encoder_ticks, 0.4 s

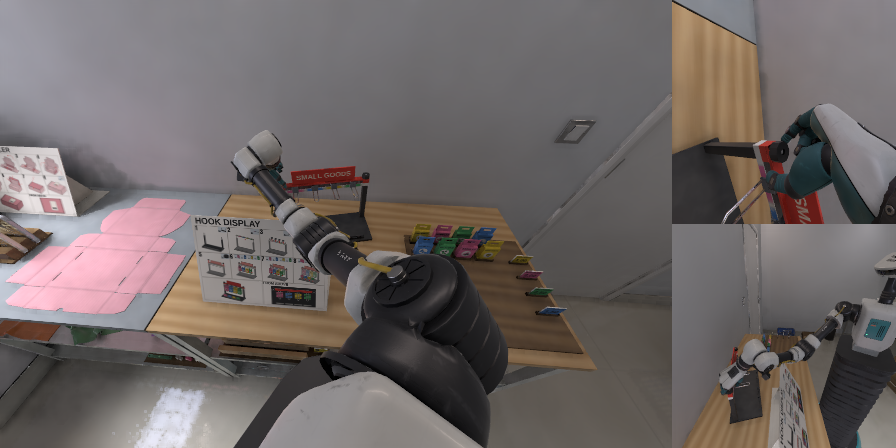R joints 46 23 65 -3 -78 -7, 594 -515 245, -15 -36 -92, 97 -23 -6, 26, tips 15 19 124, 15 75 125, 6 44 74, -10 40 66, -22 39 60. Torso joints 449. Base. Head -56 46. Camera 39 -71 733, 39 -57 -72, -82 -57 0
2573,2314,2782,2016,1162,1966,26,15,19,124,15,75,125,6,44,74,-10,40,66,-22,39,60,449,0,0,2048,1416,2571

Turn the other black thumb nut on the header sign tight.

2563,2330,2793,2030,1160,1964,24,15,18,124,15,72,125,6,44,74,-10,41,66,-21,39,60,449,0,0,2048,1417,2570
